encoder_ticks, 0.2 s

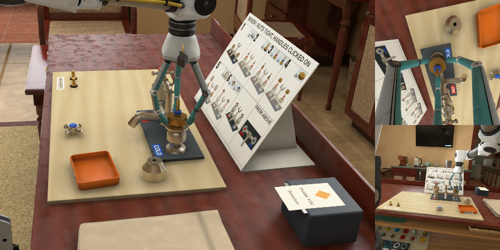R joints 65 43 -67 51 -108 82 52, 647 -379 106, 0 0 -100, -69 72 0, 50, tips 0 -32 199, 28 16 199, -26 17 199. Torso joints 436. Base. Camera 298 -1375 626, 31 83 -45, 94 -33 6
2783,2540,1289,2633,822,2982,2640,50,0,-32,199,28,16,199,-26,17,199,436,0,0,2048

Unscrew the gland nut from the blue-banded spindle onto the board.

2775,2537,1308,2633,810,2989,3019,51,0,-32,199,27,15,199,-28,16,199,436,0,0,2048
